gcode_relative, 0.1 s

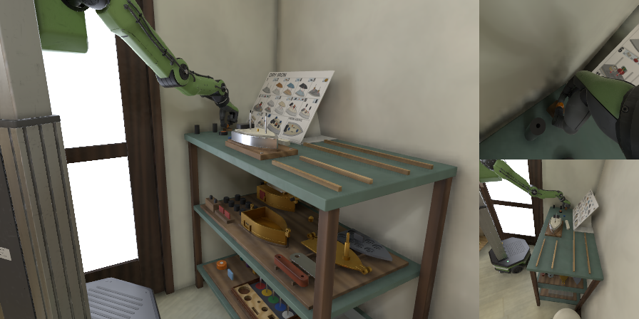R 729 -229 816, 10 8 -99, 96 -28 7, 3, tips 17 34 106, 19 58 108, 6 45 65, -10 42 57. Base. Camera -608 -806 1050, 90 35 -26, 36 -93 -1

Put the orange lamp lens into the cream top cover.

G91 G1 X0.2 Y0.0 Z6.3 A0.0 B0.0 C0.0 S0.4
